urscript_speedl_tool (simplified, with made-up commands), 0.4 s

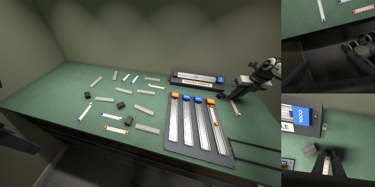R 593 479 430, 4 98 17, 97 0 -25, 21. L -400 349 115, 0 100 0, 94 0 -34, 128. Base. Head 0 46. Camera 501, 0 72 70, 100 0 0

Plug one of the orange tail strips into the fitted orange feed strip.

right: speedl(in_tool([0.000, 0.000, 0.002, 0.00, 0.00, 0.00]), a=5)
right: rq_move(255)
left: speedl(in_tool([0.000, 0.000, 0.000, 0.00, 0.00, 0.00]), a=5)
left: rq_move(0)
set_base([0.000, 0.000, 0.000])
set_head([0.00, 0.00])
